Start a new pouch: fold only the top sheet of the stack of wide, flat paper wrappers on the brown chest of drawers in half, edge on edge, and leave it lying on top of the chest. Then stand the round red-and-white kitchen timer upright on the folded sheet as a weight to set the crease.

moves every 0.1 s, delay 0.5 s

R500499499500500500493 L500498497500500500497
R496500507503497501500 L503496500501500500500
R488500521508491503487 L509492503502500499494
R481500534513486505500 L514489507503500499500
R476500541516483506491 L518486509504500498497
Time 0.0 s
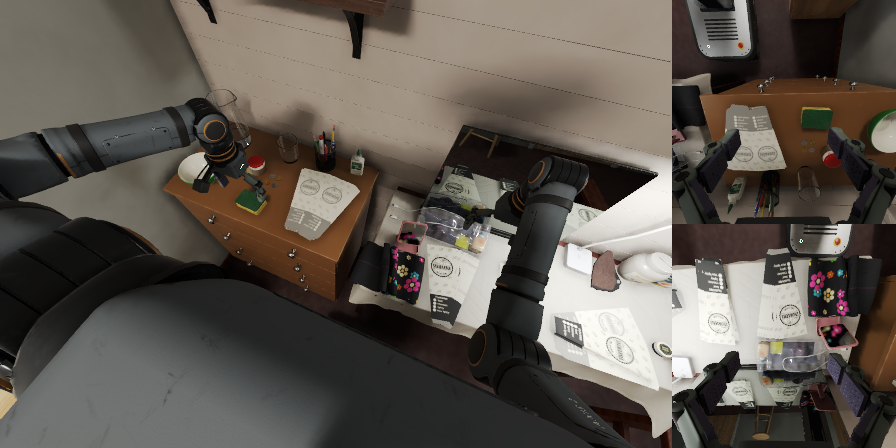C562 R598645325500600500408500540106e567611253 L438639354500600500408500540106e386558295

R474498543517483507500 L520486510505500498500
R471497543517482507491 L520486510505500498497
R470495542518482507500 L521486510505500498500
R469493541518482507491 L520485510505500498500
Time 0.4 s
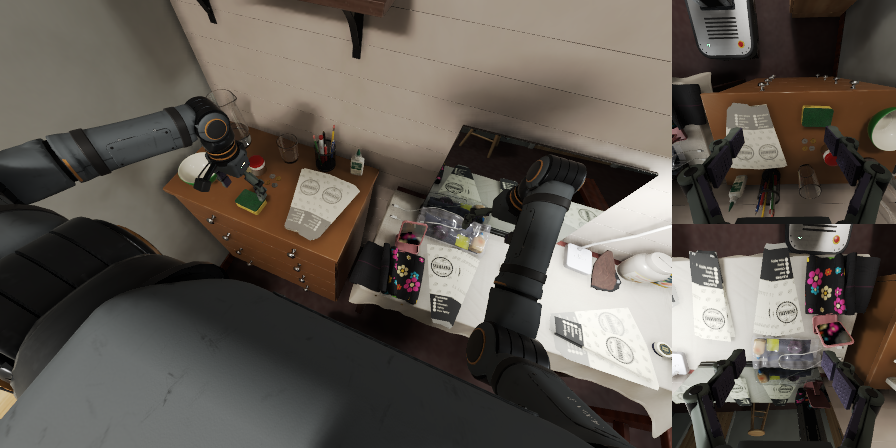C562 R596645328498600504407497536093e566611254 L439638355501600501408500540100e386561295

R467492539518482507500 L520485511505500498497
R466490538518482507492 L520485511504500499494
R465489536518482507500 L520486511504500499500
R465487535518482507492 L521486510504500499500
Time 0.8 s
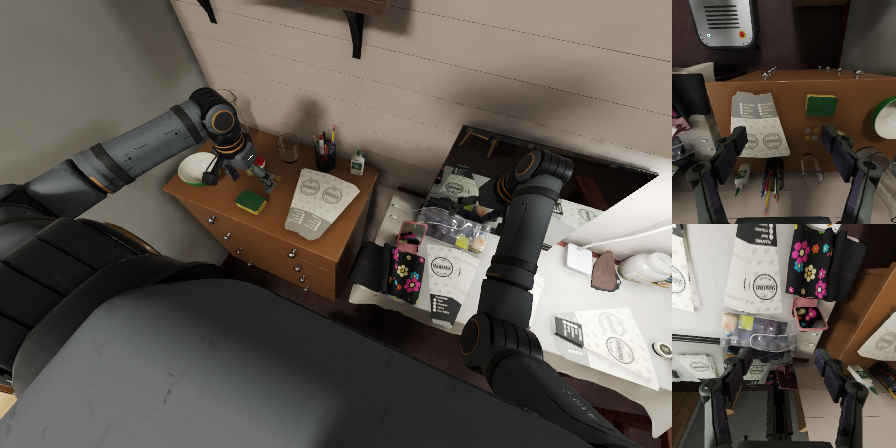C562 R588645341489598519402486517079e564609257 L445634358503600505408500540094e390574293

R465486532518482507500 L521486510505500498497
R464485530518481507492 L521486510505499498494
R463483527518481507500 L520485511505500498500
R463483525518481507492 L520485511505500498500
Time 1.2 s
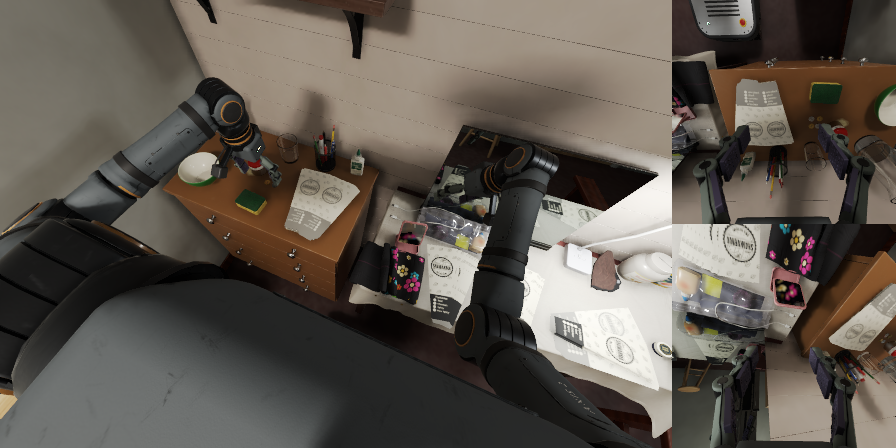C562 R578643354478592533403478495067e561608260 L451630362505599510408500540088e396584294

R463481523518482507500 L520486511505500498497
R463480521517482507492 L520486510504500498494
R463480519517482507500 L521486510504500498500
R463479516517482507492 L521485511505500498500
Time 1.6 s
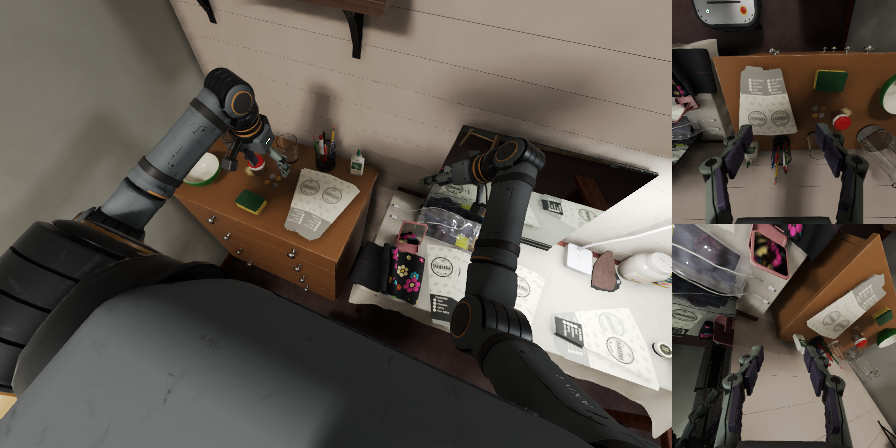C562 R567639364464583543407474472054e560606263 L457626366506599514408500540082e405593296

R463479514518482507500 L521486511505500498497
R464478511518482507492 L520486511505500498494
R465478509518482507500 L520486510504500498500
R466478506517482507492 L520485510504499498500
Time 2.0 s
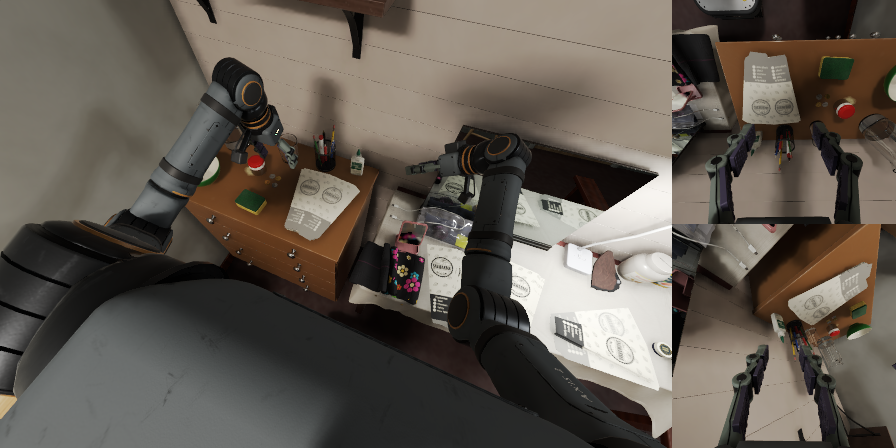C562 R555634372450572548417475450040e558603267 L463622369509598519408500540076e413599298

R466478504517482507500 L521485511505500499497
R467477502517482507492 L521485511505500499494
R468478500517482507500 L521485511505500499500
R470478498517482507500 L520486510505500498500
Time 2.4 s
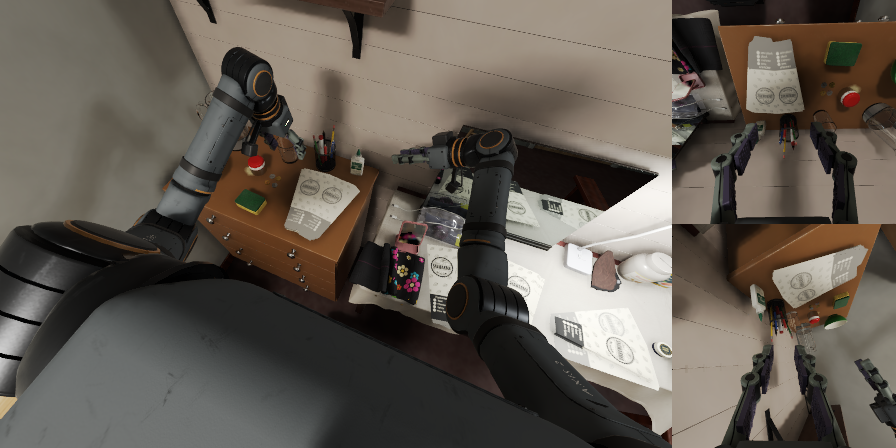C562 R544628376435558549430481431027e557600270 L469618373511597523408500540070e422603301

R476482497514485506500 L517488508
hold
R493493497
hold
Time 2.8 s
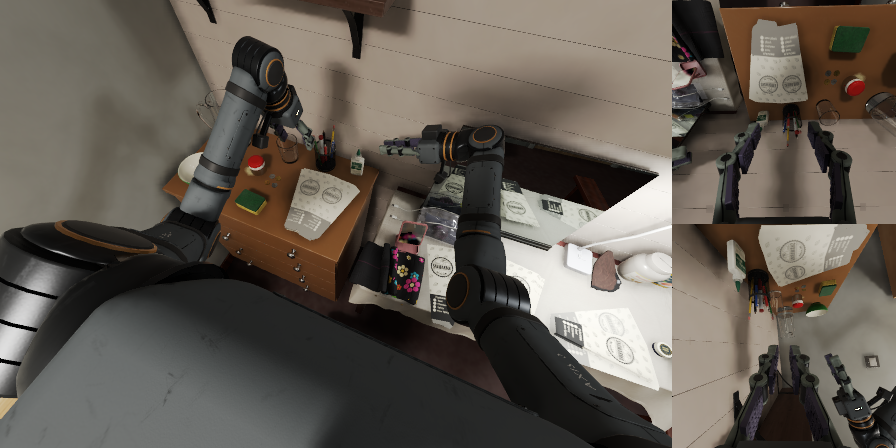C562 R533622378423545545446490417014e557597273 L476614377512595528408500540064e432605304

hold
L500498499
hold
hold
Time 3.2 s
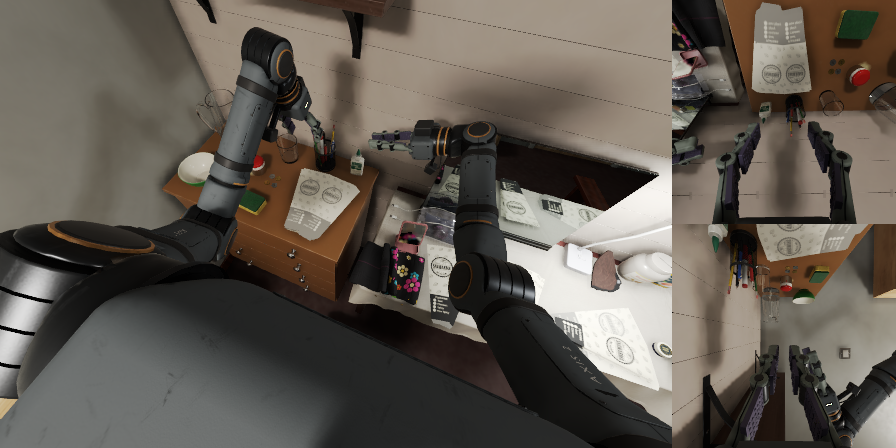C562 R526617378414535538459499409014e557593276 L480611380513594531408500540064e439606306

hold
R501498497 L501498497
R501497496 L500497497
hold
L500498498
hold
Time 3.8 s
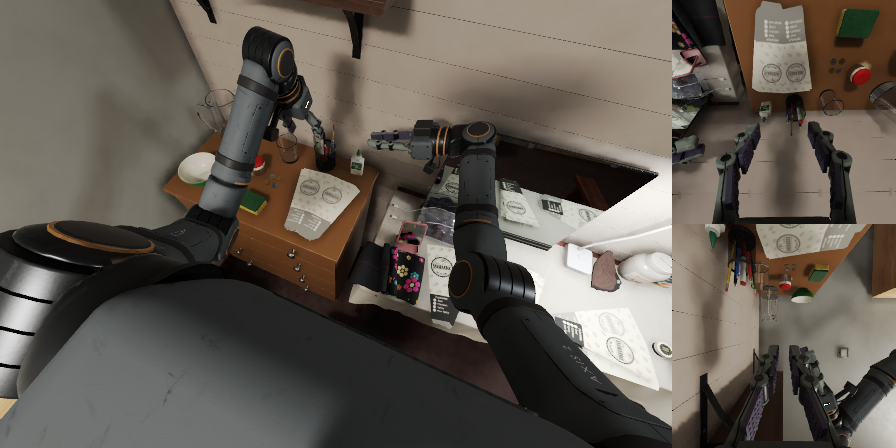C562 R526617378414534538460500408014e557593277 L480610380513594531408500540064e440606306

R500499498
hold
hold
R500501498 L501501498
R500505498e502504502 L501505498e502507500
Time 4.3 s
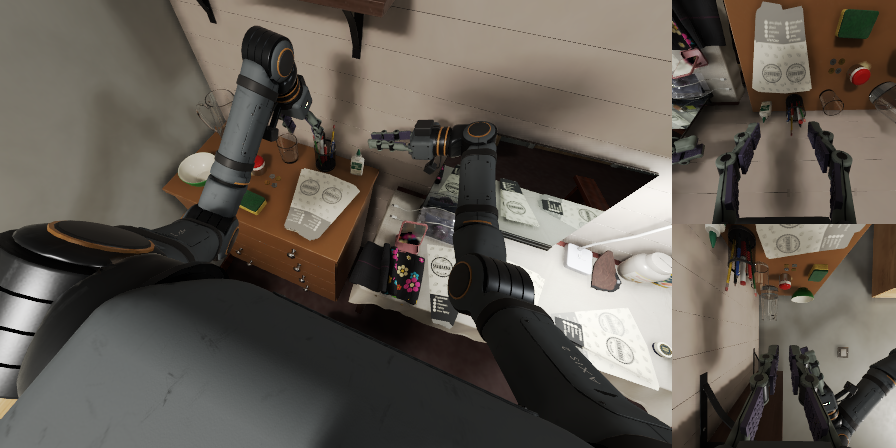C562 R526616378414534538460500408014e557593276 L480610380513594531408500540063e440605306

R500511498e502510502 L501511498e502513501
R501517498e502517502 L500518498e502520501
R501523498e502522502 L500523499e502525501
R501529498e502525502 L500529499e501528499
R500533498e502526502 L500533499e501530498
R500533498e502526502 L500533498e501531498
R500531498e502526502 L500531498e502530499
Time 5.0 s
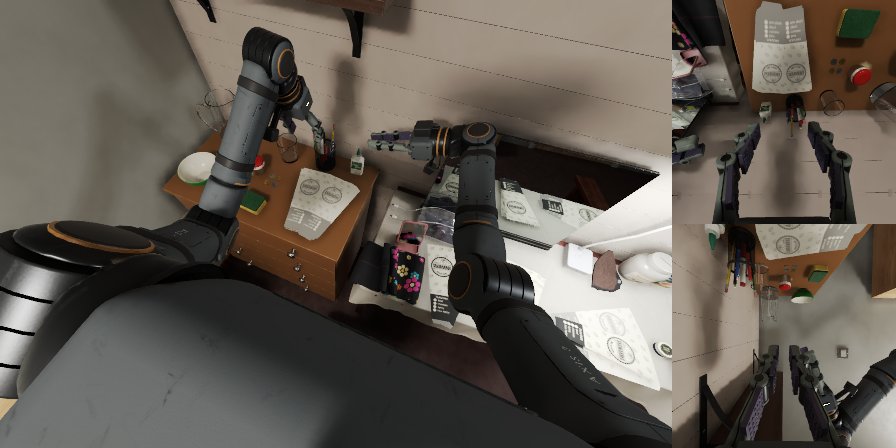C562 R526617378414534538460500408014e557593277 L481610380514594531408500540063e440606306

R501529498e502526502 L501529498e502530500
R501527498e502527502 L501527498e502529501
R501527498e501527502 L501527498e502529501
R500528498e501527502 L500528499e502529501
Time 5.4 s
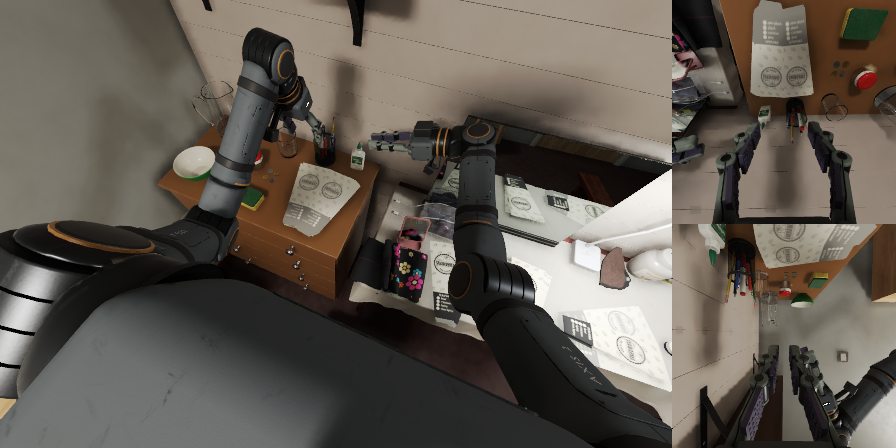C562 R526617378414534538460500408014e557593276 L480611380513594531408500540063e440606305

R500527498e501527502 L500527499e502529501
R500528498e501527502 L500529499e502530500
R500527498e501527502 L500528499e502530501
R500529498e502527502 L500529498e502530500
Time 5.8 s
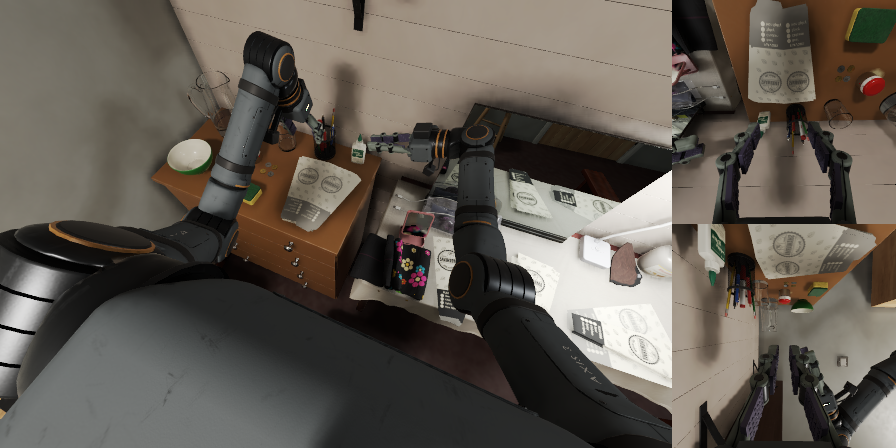C562 R526618378414534538460500408014e557593277 L481612380513594531408500540064e440606305

R500528498e502527502 L501528498e502530501
R501529498e502527502 L501528498e502530500
R501527498e501527502 L501527499e502529501
R501527498e502527502 L500527499e502529501
